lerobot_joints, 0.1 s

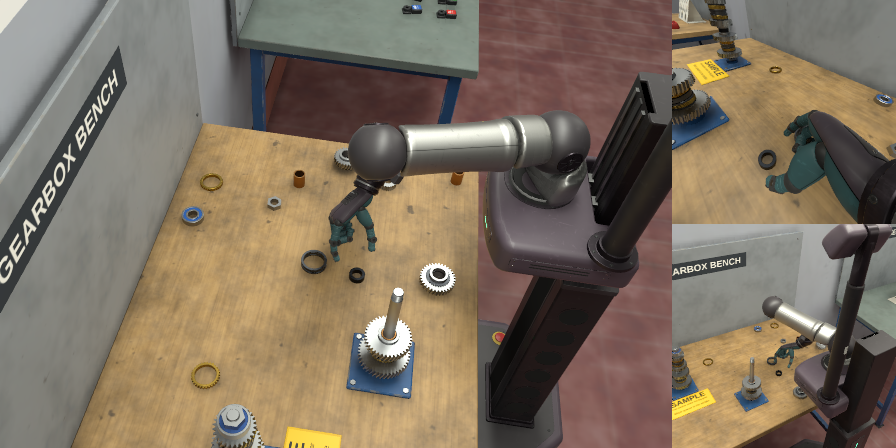R joints -22 84 -47 113 -62 -95 63, 402 36 59, -27 47 -84, 87 50 0, 47, tips 15 5 124, 15 89 125, 6 44 75, -10 40 66, -22 39 60. Torso joints 804. Base. Camera 389 967 1236, 4 -65 -76, -99 -14 6
{"j1.pos": -22.3, "j2.pos": 84.0, "j3.pos": -47.2, "j4.pos": 113.3, "j5.pos": -61.7, "j6.pos": -94.5, "j7.pos": 62.6, "grip.pos": 49, "thumb_x.pos": 14.7, "thumb_y.pos": 4.7, "thumb_z.pos": 124.5, "index_x.pos": 15.4, "index_y.pos": 89.1, "index_z.pos": 125.2, "middle_x.pos": 5.8, "middle_y.pos": 43.7, "middle_z.pos": 74.6, "ring_x.pos": -10.0, "ring_y.pos": 40.5, "ring_z.pos": 65.9, "little_x.pos": -21.5, "little_y.pos": 38.8, "little_z.pos": 59.5, "t1.pos": 804.5, "forward.pos": 0.0, "left.pos": 0.0, "turn_left.pos": 0.0}

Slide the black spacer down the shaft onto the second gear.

{"j1.pos": -22.4, "j2.pos": 84.2, "j3.pos": -46.8, "j4.pos": 113.3, "j5.pos": -61.2, "j6.pos": -94.2, "j7.pos": 62.4, "grip.pos": 47, "thumb_x.pos": 14.7, "thumb_y.pos": 6.9, "thumb_z.pos": 124.5, "index_x.pos": 14.9, "index_y.pos": 86.0, "index_z.pos": 125.2, "middle_x.pos": 5.8, "middle_y.pos": 43.3, "middle_z.pos": 74.4, "ring_x.pos": -10.0, "ring_y.pos": 40.5, "ring_z.pos": 65.4, "little_x.pos": -21.3, "little_y.pos": 38.9, "little_z.pos": 59.6, "t1.pos": 804.5, "forward.pos": 0.0, "left.pos": 0.0, "turn_left.pos": 0.0}
